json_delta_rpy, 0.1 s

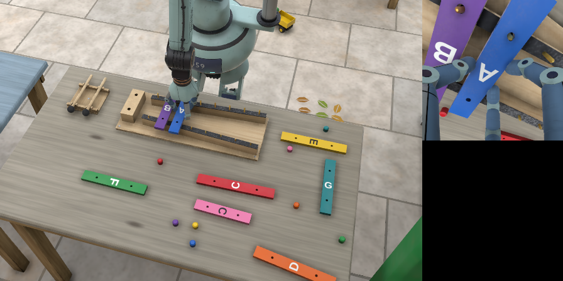R 313 7 55, -1 -1 -100, 0 100 -1, 38, tips 0 -31 147, 21 13 145, -21 13 145. Base. Camera 1268 356 1235, -58 -15 -80, -26 97 0

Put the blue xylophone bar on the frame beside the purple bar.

{"arm": {"position": {"x": -0.3, "y": 0.0, "z": -0.3}, "rotation": {"roll": 0.1, "pitch": -0.4, "yaw": 0.0}, "grip": 0.16}}
